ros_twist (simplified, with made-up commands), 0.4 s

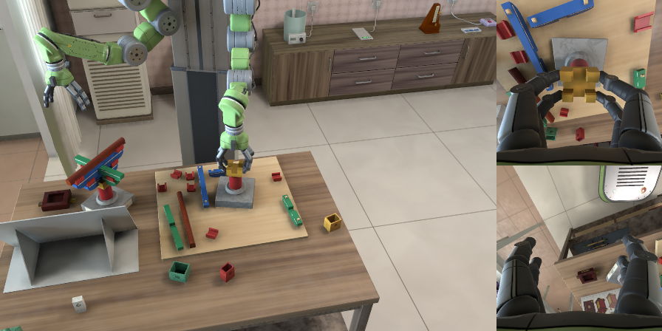R 297 -438 1016, 0 0 -100, 0 100 0, 126, tips 18 -74 147, 18 74 147, -18 74 147, -18 -74 147. L 468 237 931, 1 0 -100, -6 100 0, 49, tips 18 33 146, 18 -32 146, -18 -32 146, -18 33 146. Base. Camera 1654 458 1937, -76 -11 -64, -15 99 0

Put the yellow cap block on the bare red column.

right_twist: {linear: {x: 0.000, y: 0.000, z: 0.000}, angular: {x: 0.00, y: 0.00, z: 0.00}}
right_gripper: {position: 0.126}
right_thumb: {thumb_x: 0.000, thumb_y: 0.000, thumb_z: 0.000}
right_index: {index_x: 0.000, index_y: 0.000, index_z: 0.000}
right_middle: {middle_x: 0.000, middle_y: 0.000, middle_z: 0.000}
right_ring: {ring_x: 0.000, ring_y: 0.000, ring_z: 0.000}
left_twist: {linear: {x: -0.001, y: 0.001, z: -0.008}, angular: {x: 0.00, y: 0.00, z: 0.00}}
left_gripper: {position: 0.034}
left_thumb: {thumb_x: 0.000, thumb_y: 0.000, thumb_z: 0.000}
left_index: {index_x: 0.000, index_y: 0.000, index_z: 0.000}
left_middle: {middle_x: 0.000, middle_y: 0.000, middle_z: 0.000}
left_ring: {ring_x: 0.000, ring_y: 0.000, ring_z: 0.000}
cmd_vel: {linear: {x: 0.000, y: 0.000}, angular: {z: 0.000}}
